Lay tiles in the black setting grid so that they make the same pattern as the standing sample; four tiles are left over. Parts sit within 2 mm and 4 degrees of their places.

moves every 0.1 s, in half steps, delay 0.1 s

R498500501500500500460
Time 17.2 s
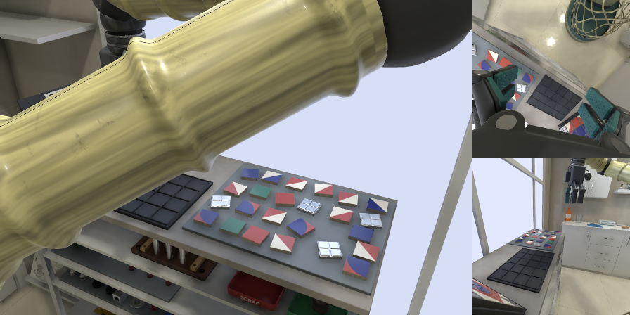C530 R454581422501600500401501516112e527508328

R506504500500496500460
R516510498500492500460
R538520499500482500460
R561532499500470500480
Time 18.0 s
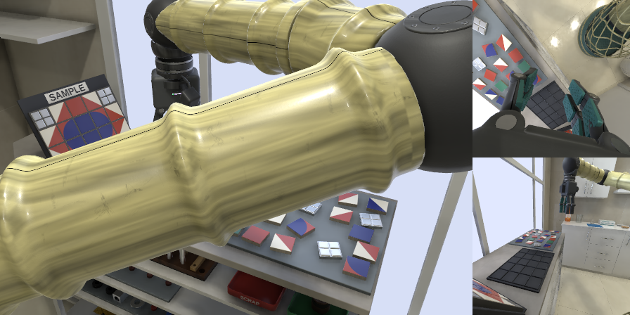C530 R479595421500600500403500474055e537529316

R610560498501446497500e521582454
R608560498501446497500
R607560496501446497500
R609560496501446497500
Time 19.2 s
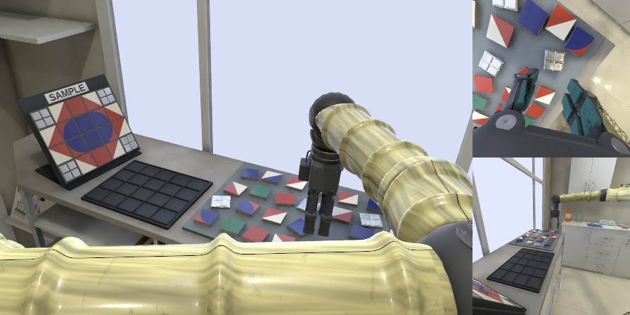C530 R547635419499600500484499401055e541556301

R529528502501480497500
R511518502501488497500
R499508503501494497500
hold
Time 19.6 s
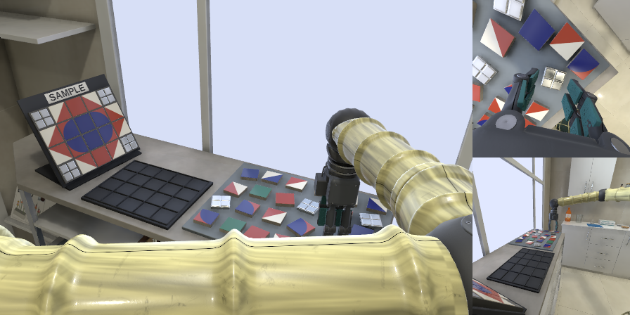C530 R552640419499600500494500400055e541555302

hold
hold
hold
hold
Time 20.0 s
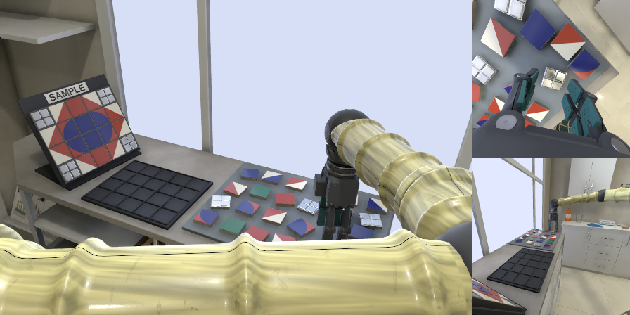C530 R552640419500600500495500400055e541555302

hold
R494498500
R491498499
hold
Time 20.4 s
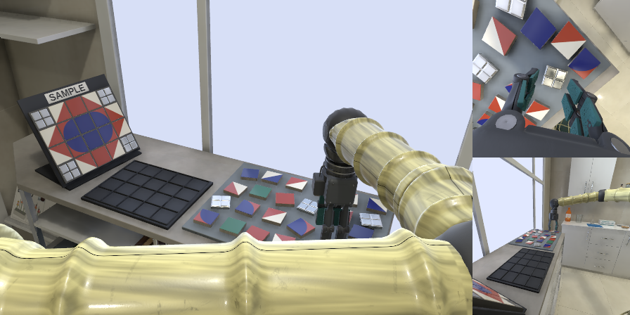C530 R550639420500600500494500400055e541555302

hold
hold
R500502500
R502508499
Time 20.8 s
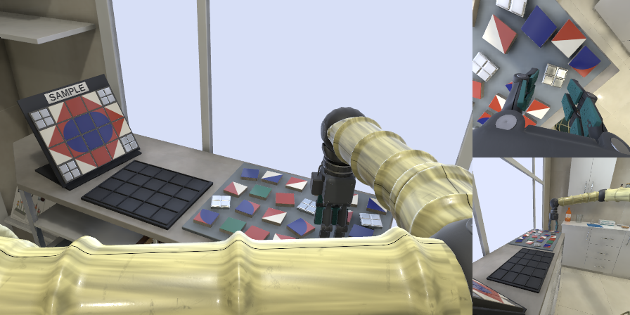C530 R550639420500600500494500400055e541555302

R507518495
R508528493497500499500
R508534493
R505536496
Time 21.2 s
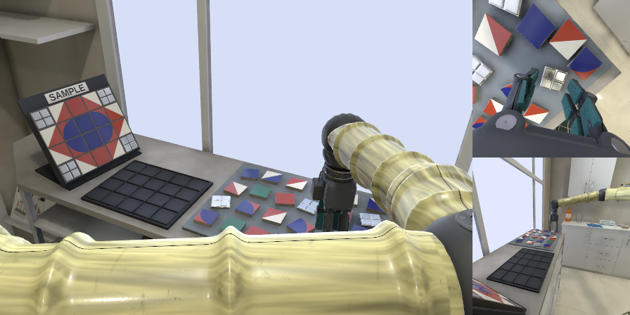C530 R551644419501600499495499400055e541555303

R503532497
R502522499
R500514500
R498506501
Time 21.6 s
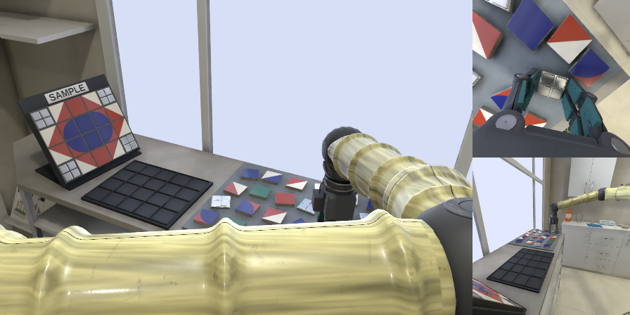C530 R552650418501600499495499400055e541554305

R497502499
hold
R497498499500500500488
hold
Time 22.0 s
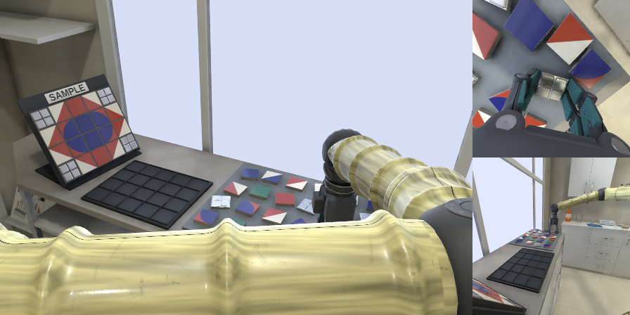C530 R552650418500600499495499400055e541555305

hold
hold
hold
R496498501500500500493
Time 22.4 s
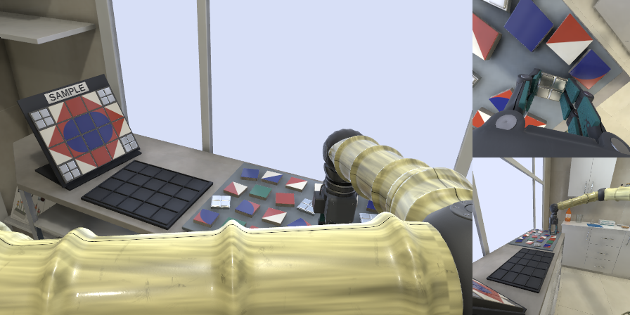C530 R552650418500600499495499400048e541554305

R496498501500500500504
R496498500
hold
hold
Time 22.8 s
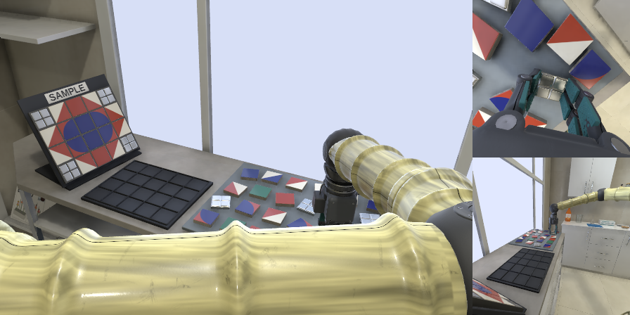C530 R552650418500600499495499400048e541554305

hold
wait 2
R499500498
R499502498
hold
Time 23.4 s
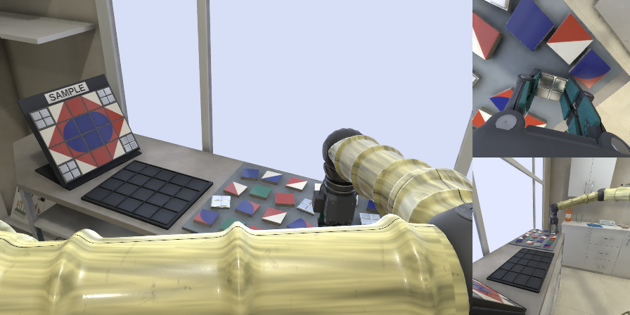C530 R552650418500600499495499400048e541554305

hold
hold
R498486501
R492472503
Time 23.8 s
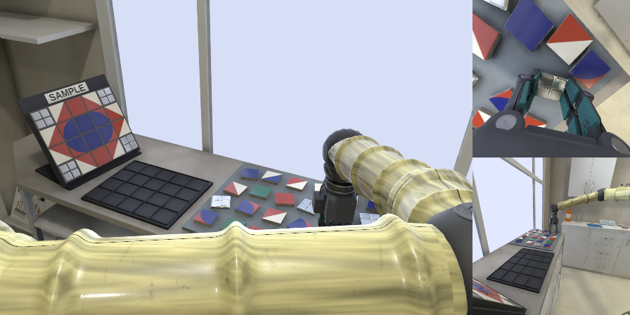C530 R552649418500600499494499400048e541555304

R467462510500504500500e500500500
R437458521500506500500e500492511
R408468534499508498500
R386486542498510501500
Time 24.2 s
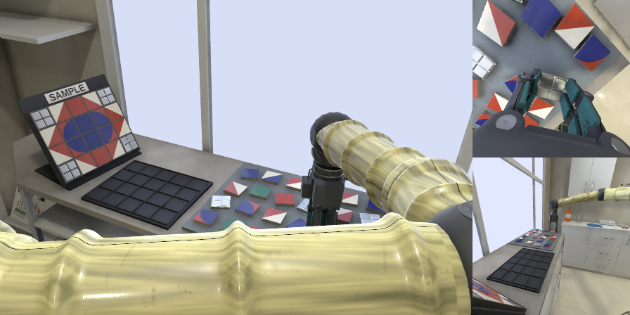C530 R540641423501600499490499400048e541551308

R376496546498510501500
R372496545500510500500
R374496545501510502500e485462569
R376498546501508502500e482468573
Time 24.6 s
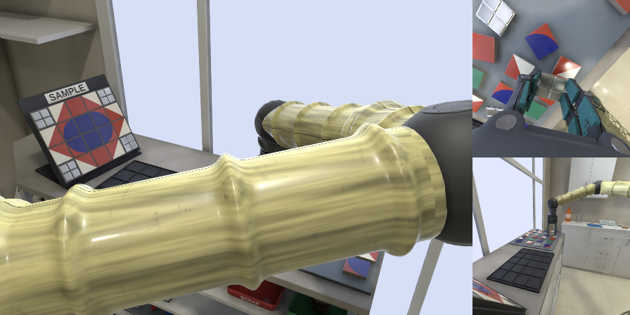C530 R514640433501600498483499402048e538537326

R379500547501508502500e478470579
R381500546501510502500e473470583
R386504544501510502500e469470582
R390504543501510504500e462472587
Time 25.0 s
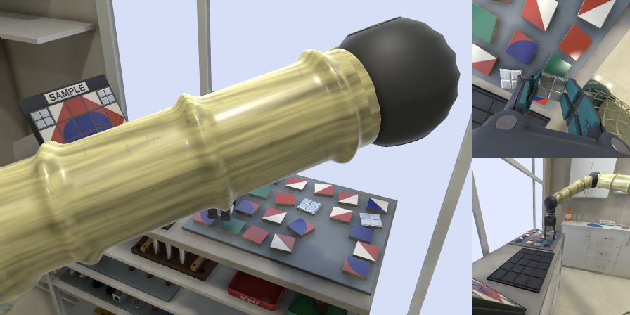C530 R486640443502600498476499403048e530528346

R393504544501510504500e458474588
R391504545501510502500e451476593
R381500546501510502500e444478595
R376496546501510502500e437478594
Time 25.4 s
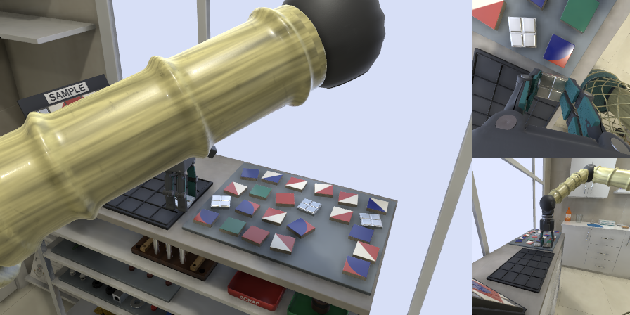C530 R461641453501600498469499405048e519522367

R376496546501510502500e433482591
R381498546501510502500e427486591
R385500547502510499500e426490587
R387500546503510501500e425494579
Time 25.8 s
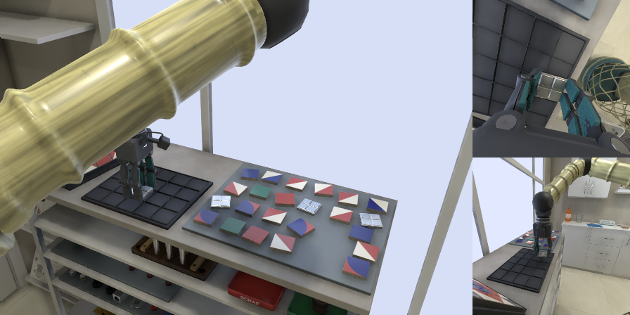C530 R435641463501600498462499408048e503519388

R396498541501508502500e428496569
R408498534500508500500e436498558
R428502529
R446508522501504502500
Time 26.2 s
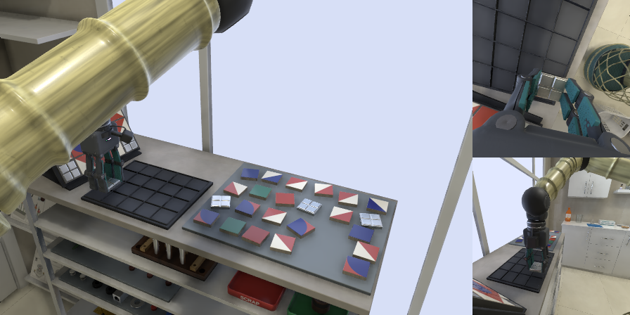C530 R414641471501600498457499410048e488518401

R467508514501504502500
R481506507
R492504503
hold
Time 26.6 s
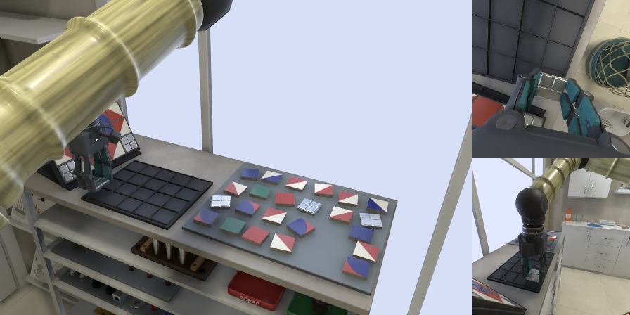C530 R409643473500600498455499411048e483519405

hold
hold
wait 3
R502500499
hold
